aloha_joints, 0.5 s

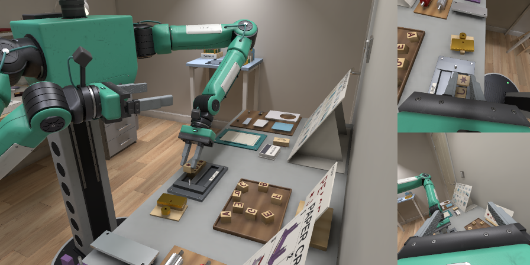R joints 33 42 -18 120 -76 51 -32, 545 -126 376, 28 96 -7, 96 -28 0, 110. L joints 93 47 -128 125 -123 18 16, 445 81 71, 14 -66 -74, -98 -22 0, 27. Torso joints 674. Base. Camera 1024 -542 562, -59 69 -41, 77 64 -3
[1.630, 0.815, -2.239, 2.187, -2.154, 0.319, 0.287, 0.24, 0.579, 0.731, -0.309, 2.097, -1.325, 0.890, -0.551, 1.00, 0.674, 0.000, 0.000, 0.000]

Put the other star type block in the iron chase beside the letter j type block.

[1.534, 0.814, -2.196, 2.151, -2.231, 0.335, 0.297, 0.00, 0.579, 0.731, -0.309, 2.097, -1.325, 0.890, -0.551, 1.00, 0.674, 0.000, 0.000, 0.000]
